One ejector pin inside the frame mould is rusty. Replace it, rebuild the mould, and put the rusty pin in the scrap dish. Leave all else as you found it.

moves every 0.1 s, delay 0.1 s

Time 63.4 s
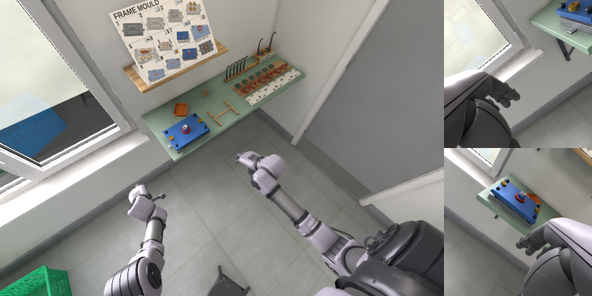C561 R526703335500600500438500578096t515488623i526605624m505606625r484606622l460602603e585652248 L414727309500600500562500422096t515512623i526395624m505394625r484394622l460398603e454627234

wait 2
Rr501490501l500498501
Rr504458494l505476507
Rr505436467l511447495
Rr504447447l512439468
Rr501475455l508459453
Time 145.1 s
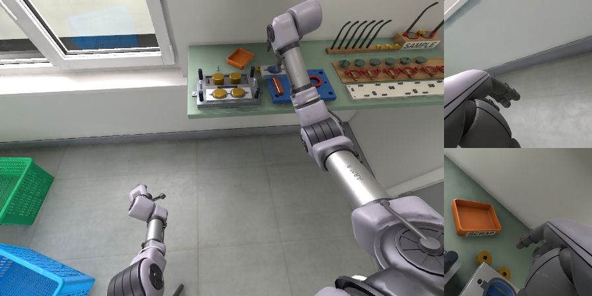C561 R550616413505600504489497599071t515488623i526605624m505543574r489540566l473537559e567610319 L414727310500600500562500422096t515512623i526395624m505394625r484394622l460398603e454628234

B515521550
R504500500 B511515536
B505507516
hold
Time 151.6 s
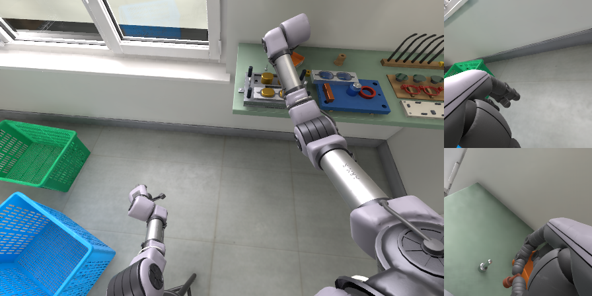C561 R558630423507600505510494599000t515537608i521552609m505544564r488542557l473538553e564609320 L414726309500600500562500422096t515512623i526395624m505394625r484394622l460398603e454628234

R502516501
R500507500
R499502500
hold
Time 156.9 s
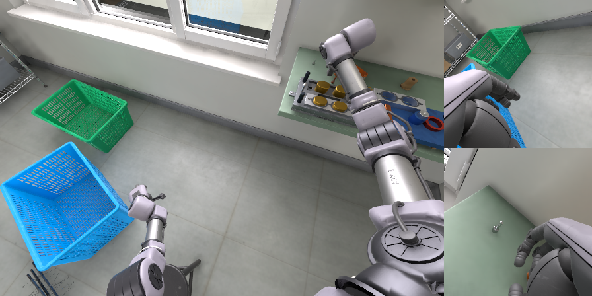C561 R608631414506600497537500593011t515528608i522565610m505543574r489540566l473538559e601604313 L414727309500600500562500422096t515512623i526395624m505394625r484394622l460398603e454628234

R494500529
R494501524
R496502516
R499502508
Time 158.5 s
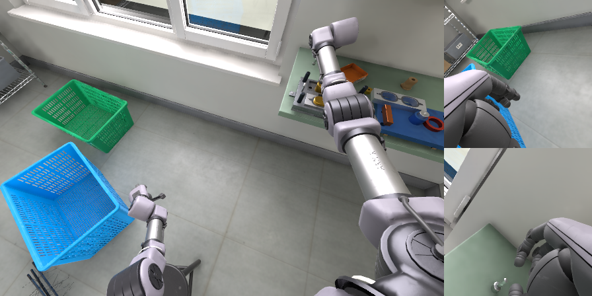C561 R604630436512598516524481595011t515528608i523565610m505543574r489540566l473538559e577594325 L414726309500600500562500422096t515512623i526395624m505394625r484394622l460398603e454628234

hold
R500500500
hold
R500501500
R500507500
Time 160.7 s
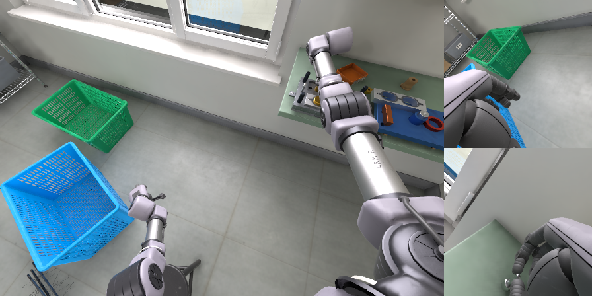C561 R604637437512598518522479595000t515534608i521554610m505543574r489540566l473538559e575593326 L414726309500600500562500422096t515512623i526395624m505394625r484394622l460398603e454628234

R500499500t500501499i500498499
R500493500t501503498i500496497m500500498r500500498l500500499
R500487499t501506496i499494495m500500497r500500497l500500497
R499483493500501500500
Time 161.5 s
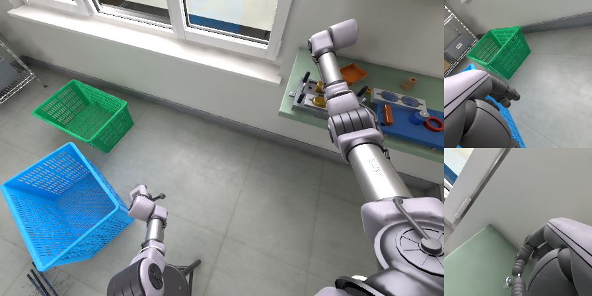C561 R602628431512598517525480595000t515536608i521551609m505544570r489540562l473538556e586604319 L414726309500600500562500422096t515512623i526395624m505394625r484394622l460398603e454628234

R486491458496505502500t502507497m500500497l500501498
R487492460496505502500m500500497r500501497l500501498
R488495463496505501500
R491498472497503501500m500500497r500501498l500501498
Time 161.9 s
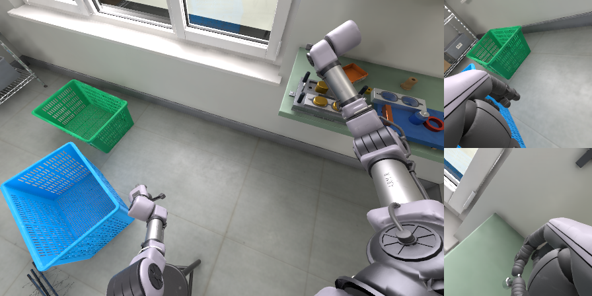C561 R596624413512599512533485593000t515536608i521551609m505544566r489540559l473539553e603608309 L414726309500600500562500422096t515512623i526395624m505394625r484394622l460398603e454627234

R494500482498502502500
R498500492
Rm500501499r500501499l500501499
R500500500499500500500
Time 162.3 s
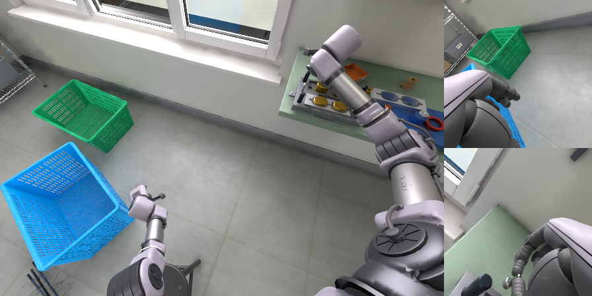C561 R593624404511599509536488592000t515536608i521551609m505544563r488541557l472540551e612604305 L414726309500600500562500422096t515512623i526395624m505394625r484394622l460398603e454627234

hold
hold
R500500500
R499500501 B500500499
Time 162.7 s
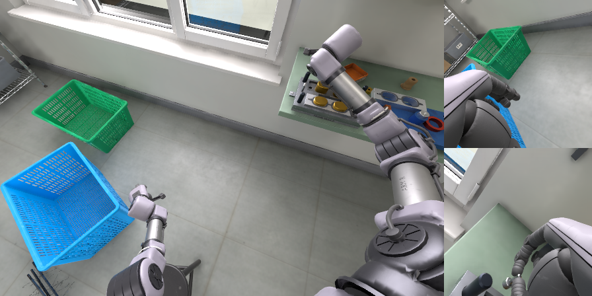C561 R593624404511599508536489592000t515536608i521551609m505545563r488542556l472540551e612604305 L413726309500600500562500422096t515512623i526395624m505394625r484394622l460398603e454628234

R496500502 B500500498
R493500502500499500500 B499499496
R490500503 B499499494
R489500504500499500500 B499499492
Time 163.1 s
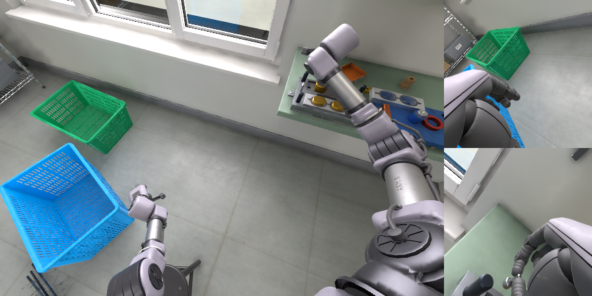C561 R591624404511599508536489593000t515536608i521551609m505545563r488542556l472540551e609606306 L413726309500600500562500422096t515512623i526395624m505394625r484394622l460398603e454628234

R485500505500498500500 B499499491
R482500505500497500500 B498499489
R481500505 B498499488
R478500506500498500500 B498499486
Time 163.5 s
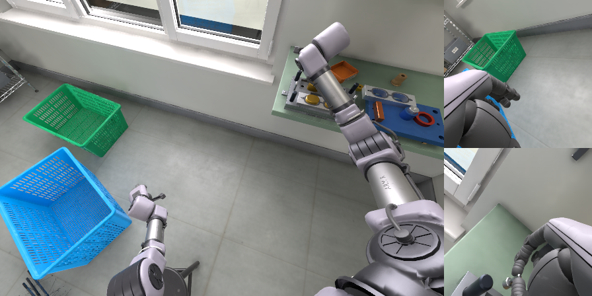C561 R584624406510599508533489594000t515536608i521551609m505545563r488542556l472540551e599612309 L413726309500600500562500422096t515512623i526395624m505394625r484394622l460398603e454628234

R475500507500497500500 B498499484
R473500507500496500500 B497498483
R471500507500496499500 B497498482
R470500507501496499500 B497498481
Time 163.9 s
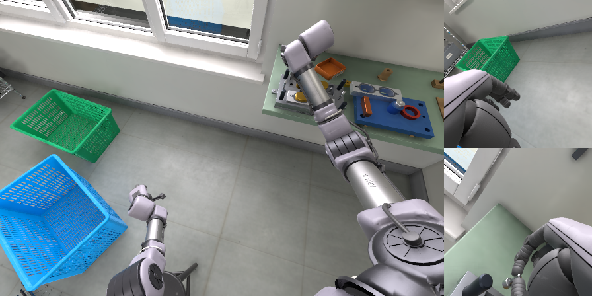C561 R572624409510599509528489595000t515536608i521551609m505545563r488542556l472540551e585616313 L413726309500600500562500422096t515512623i526395624m505394625r484394622l460398603e454628233

R468500507501496500500 B497498480
R465500506500496500500 B497498479
R464500506500496500500 B497498478
R463500506500496500500 B497497478
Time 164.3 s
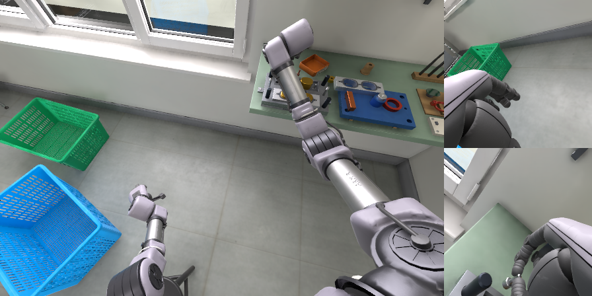C561 R558624412510599510522488597000t515536608i521551609m505545563r488542556l472540551e570617315 L414726309500600500562500422096t515512623i526395624m505394625r484394622l460398603e454628233

R463500505500496500500 B497497478
R461500504500495500500 B497497476
R461500503500495500500 B497497476
R461500503500495500500 B497497476
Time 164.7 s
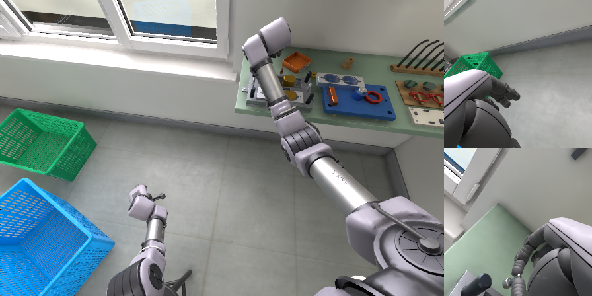C561 R541624414509599510515489598000t515536608i521551609m505545563r488542556l472540551e554616316 L414726309500600500562500422096t515512623i526395624m505394625r484394622l460398603e454628233

R462500502500495500500 B497497477
R461500501500495500500 B496497476
R461500500500496500500t503507497r500501500 B496497476
R461500499501496500500 B497498476
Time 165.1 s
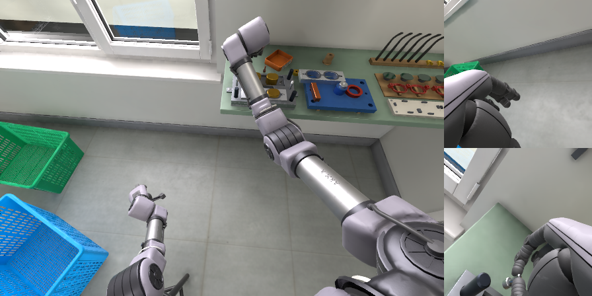C561 R524624415508599511508489599000t515536608i521551609m505545563r488542556l472540551e541613316 L413726309500600500562500422096t515512623i526395624m505394625r484394622l460398603e454628233

R462500499501495500500 B497498477
R464500499500496501500 B497497479
R465500498500496501500 B497497479
R467500497500496500500 B497497479
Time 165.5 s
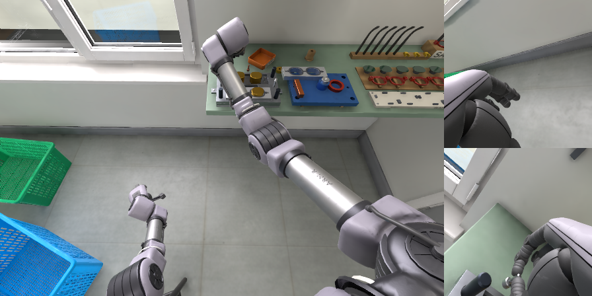C561 R507624415507599511502488599000t515536608i521551609m505545563r488543556l472540551e531608314 L413726309500600500562500422096t515512623i526395624m505394625r484394622l460398603e454628233

R468500496500496500500 B498498480
R471500496500496500500 B498498482
R471500496500496500500 B498498483
R475500497500497500500 B498498484
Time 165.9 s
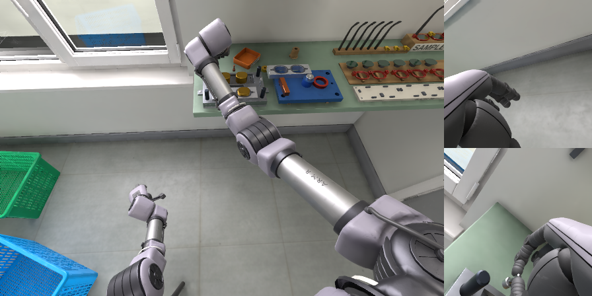C561 R493624413507599512495488599000t515536608i521551609m505545563r488543556l472540551e523604312 L413726309500600500562500422096t515512623i526395624m505394625r484394622l460398603e454628234

R478500497500498500500 B498498486
R479499496500498500500 B498498487
R481500496500497500500 B498498488
R484500497 B499499490
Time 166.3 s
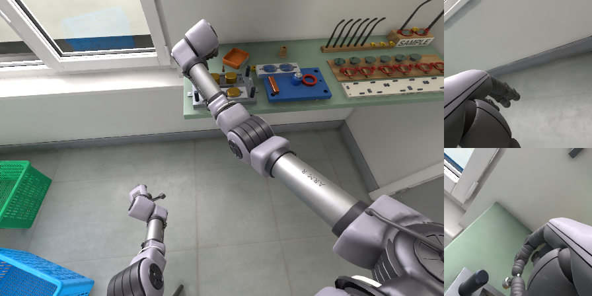C561 R483624411506599512491489599000t515536608i521551609m505545563r488543556l472540551e517599311 L414726309500600500562500422096t515512623i526395624m505394625r484394622l460398603e454628234

R487500498500499500500 B499499492
R489500498500499500500 B499499494
R492500498500499500500 B499500495
R496500499
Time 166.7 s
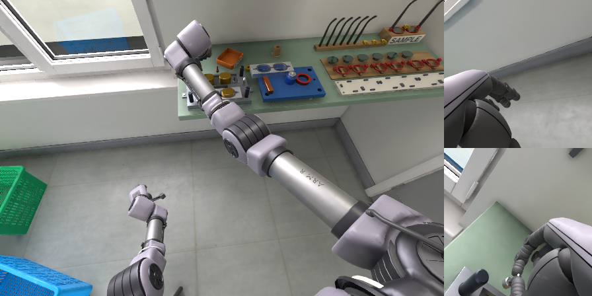C561 R478624410506599512489489599000t515536608i521551609m505545563r488543556l472540551e514596310 L414726309500600500562500422096t515512623i526395624m505394625r484394622l460398603e454628234

hold
R499500500
hold
hold
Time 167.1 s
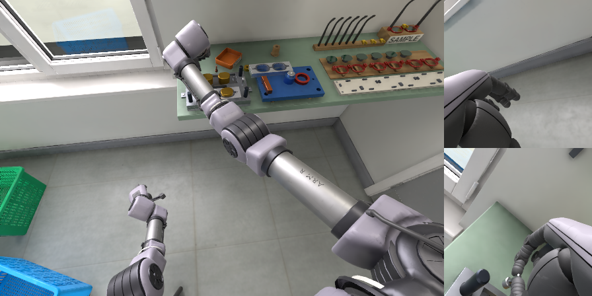C561 R477624410506599512489489599000t515536608i521551609m505545563r488543556l472540551e514596310 L414726309500600500562500422096t515512623i526395624m505394625r484394622l460398603e454628234

hold
R499497493
R499495485500500499500
R498502479501499499500
R498511479501499499500
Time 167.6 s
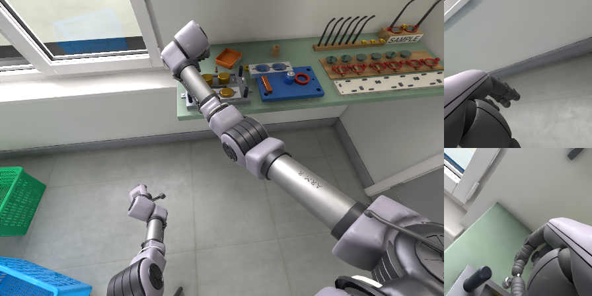C561 R477623407507599512489488599000t515536608i521551609m505545563r488543556l472540551e514599308 L414726309500600500562500422096t515512623i526395624m505394625r484394622l460398603e454628234

R499516487
R500515496
R500509500
hold
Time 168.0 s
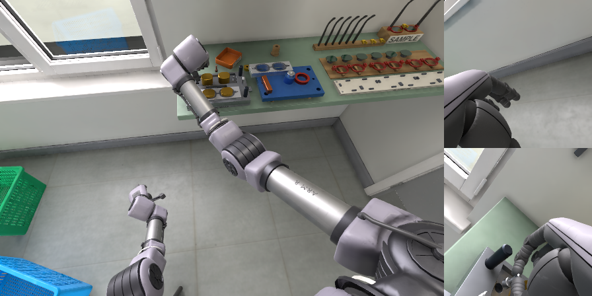C561 R476629401507599513488487598000t515536608i521551609m505545563r488543556l472540551e514608304 L414727309500600500562500422096t515512623i526395624m505394625r484394622l460398603e454627234

hold
hold
R500501500
R499503500499500500500
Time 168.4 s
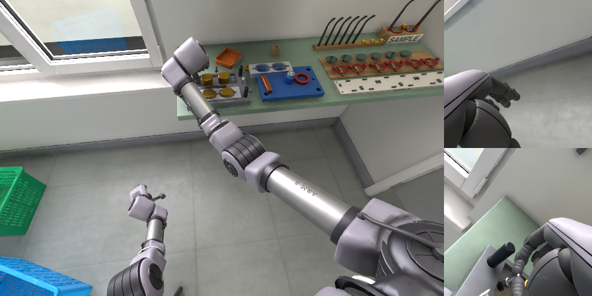C561 R476629401507599513488488599000t515536608i521551609m505545563r488543556l472540551e514609304 L414726309500600500562500422096t515512623i526395624m505394625r484394622l460398603e454628234

R499504500
R499504500
R500504500
R501503500
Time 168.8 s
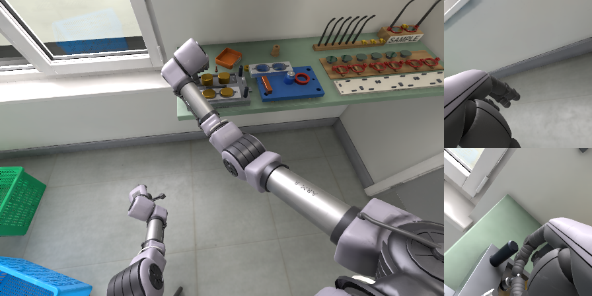C561 R476631401507599512488489599000t515536608i521551609m505545563r488543556l472540551e514608303 L414726309500600500562500422096t515512623i526395624m505394625r484394622l460398603e454628234

R501502501
R500502501
R500502501
R500502500
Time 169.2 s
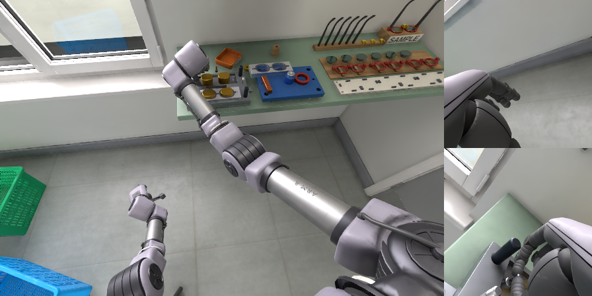C561 R476632401507599512488489599000t515536608i521551609m505545563r488543556l472540551e515609303 L414726309500600500562500422096t515512623i526395624m505394625r484394622l460398603e454628234

R500503499
R500503499
R500503500
R500503500
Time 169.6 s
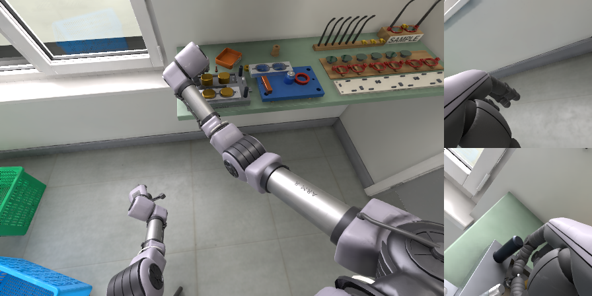C561 R476633401507599512488488599000t515536608i521551610m505545563r488543556l472540551e515609303 L414726309500600500562500422096t515512623i526395624m505394625r484394622l460398603e454628234

R500502500
hold
hold
Rt502505498i500496498
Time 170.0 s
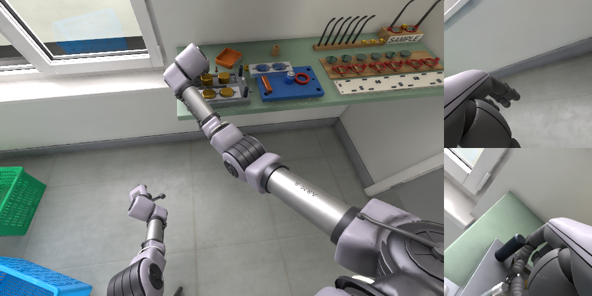C561 R476634401507599512488489599000t515536608i521551610m505545563r488543556l472540551e515610303 L414726309500600500562500422096t515512623i526395624m505394625r484394622l460398603e454628234

Rt501502499i500498499
Rt500499500i500501500
hold
Rt500499500i500501500
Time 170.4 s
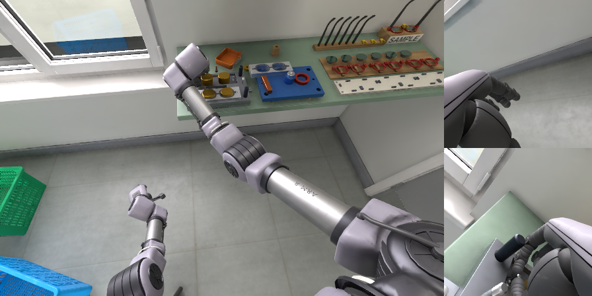C561 R476634401507599512488488599000t515535608i521552610m505545563r488543556l472540551e515610303 L414726309500600500562500422096t515512623i526395624m505394625r484394622l460398603e454628234

R500499500t500499500i500501500
R500494500t500497500i500503500
R500487500t500493499i501509499m500499503r500499503l500499502
R500485500t500492501i501511500m500499507r500499505l501498505
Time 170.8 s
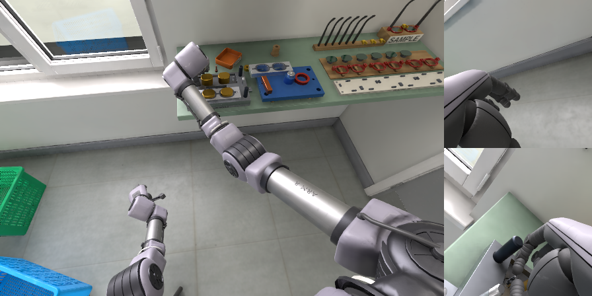C561 R476632401507599512488488599002t515533608i522555610m505545563r488543556l472540551e515609303 L414726309500600500562500422096t515512623i526395624m505394625r484394622l460398603e454628234

R499486500t500495500m500499508r500499505l501498506
R500493500t500499500m500500506r500499505l500498506
R500498500i500501500m500500505r500499505
Rt500501500r500499504l500500503
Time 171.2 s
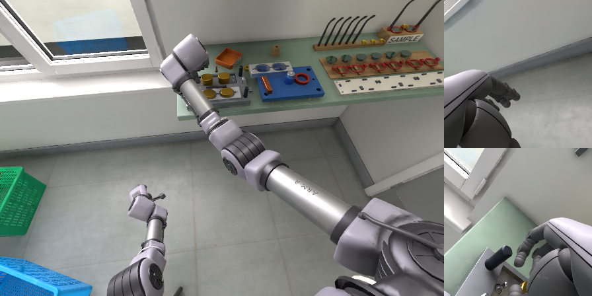C561 R476628401507599512488489599012t515528608i522565610m505543571r488541562l473538557e514607304 L414726309500600500562500422096t515512623i526395624m505394625r484394622l460398603e454628234

Rr500499503
R500498500t500499500i500501500l500500501
R500492500t500495500i500505500
R502485501t500491502i501508500
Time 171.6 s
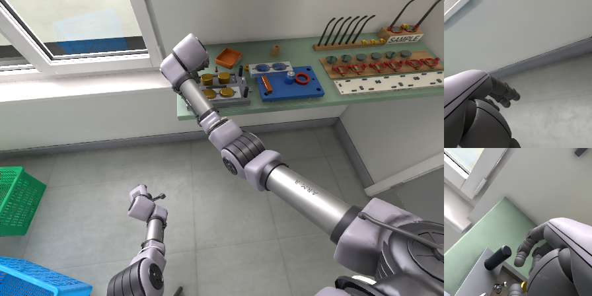C561 R476627401507599512488489599012t515528608i523565610m505543574r489540566l473538560e514607304 L414726309500600500562500422096t515512623i526395624m505394625r484394622l460398603e454628234

R511482503499500500500t500489501i501511500
R523484505t500489503i501511503
R536487507499500500500t500490506i501511508
R545492508498500500500t500489512i501508511
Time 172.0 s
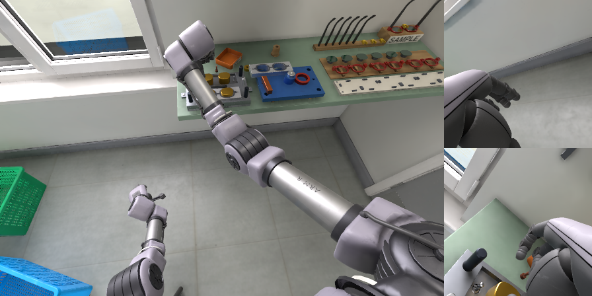C561 R483620403507599512488489599030t515515611i524578612m505543574r489540566l473538560e516606306 L413726309500600500562500422096t515512623i526395624m505394625r484394622l460398603e454628234

R549494509498500500500t500489513i501508512
R549496509498500501500
R549497510498500501500i500505504
R549499510498499500500
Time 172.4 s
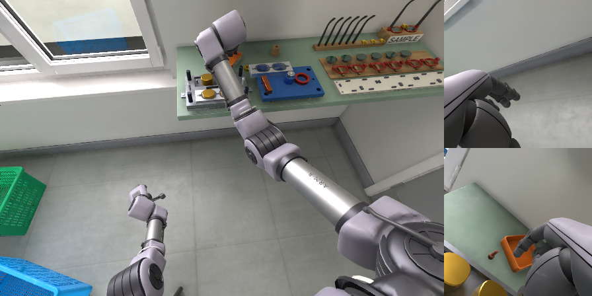C561 R505617407506599509488492599048t515503624i524588625m505543574r489540566l473538560e529610312 L414726309500600500562500422096t515512623i526395624m505394625r484394622l460398603e454628234

R549500509498500500500t500499500
R549501509498500500500
R549502510
R549504510499500501500
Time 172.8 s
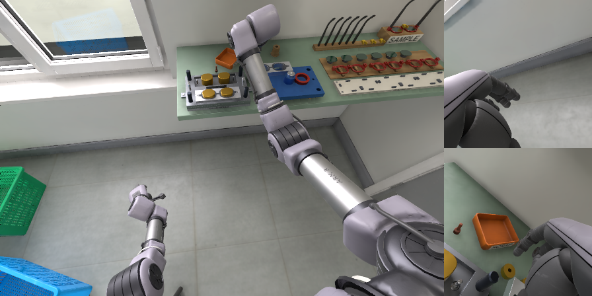C561 R526618411506600506487495599050t515502625i524590626m505543574r489540566l473538560e546612317 L414726309500600500562500422096t515512623i526395624m505394625r484394622l460398603e454628234

R547505509498500501500
R543507508
R531508506
R519508503499500500500
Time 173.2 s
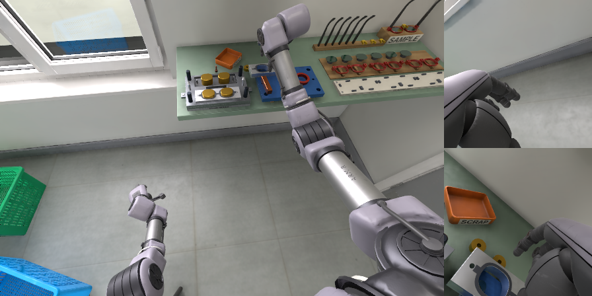C561 R546620415505600504487497599050t515502625i524590626m505543574r489540566l473538560e562611319 L414726309500600500562500422096t515512623i526395624m505394625r484394622l460398603e454628234

R508505501
hold
hold
hold
Ri500501500m500500501
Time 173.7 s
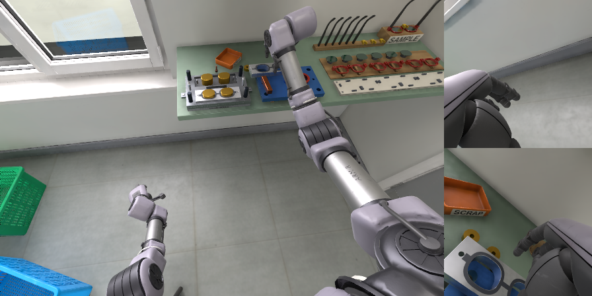C561 R549622415505600503487497599050t515502625i524590626m505543574r489540566l473538560e567611319 L414726309500600500562500422096t515512623i526395624m505394625r484394622l460398603e454628234

Rt500497500i500505501m500501512
Rt500492500i501510500m500515535
Rt500488499i501512499m500537547
Rt500489498i501510498m500558538
Rm500544519
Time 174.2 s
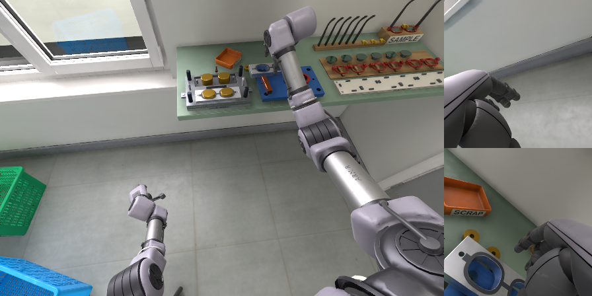C561 R549622415505600503487497599068t515495625i525600626m505555607r489540566l473538560e567611319 L414726309500600500562500422096t515512623i526395624m505394625r484394622l460398603e454628234

Rm500528503
Rm500512500
Rm500508499
R500502500t500508502i499494501m500496500
